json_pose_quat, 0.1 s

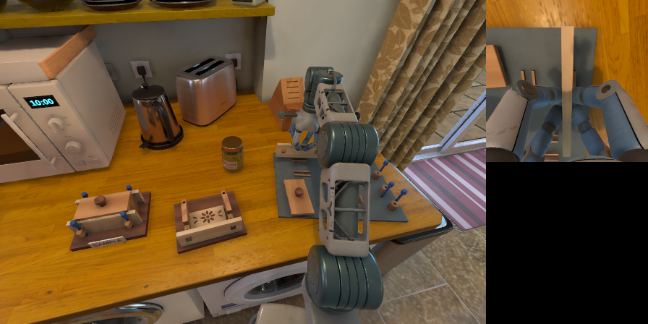R 677 202 96, 0 0 -100, 90 -44 0, 16, tips 0 -17 156, 18 0 156, 0 18 156, -18 0 156. Base. Head 21 45. Camera 16 192 624, 66 25 -71, 36 -93 0
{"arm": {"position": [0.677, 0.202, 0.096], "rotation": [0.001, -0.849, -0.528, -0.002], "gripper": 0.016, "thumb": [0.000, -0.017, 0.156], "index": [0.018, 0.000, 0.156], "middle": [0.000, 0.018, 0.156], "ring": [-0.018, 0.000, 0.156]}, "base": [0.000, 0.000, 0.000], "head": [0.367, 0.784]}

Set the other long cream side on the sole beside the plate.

{"arm": {"position": [0.645, 0.229, 0.114], "rotation": [0.001, -0.842, -0.539, -0.001], "gripper": 0.002, "thumb": [0.000, 0.006, 0.142], "index": [-0.016, 0.000, 0.133], "middle": [0.000, -0.015, 0.134], "ring": [0.013, 0.000, 0.135]}}
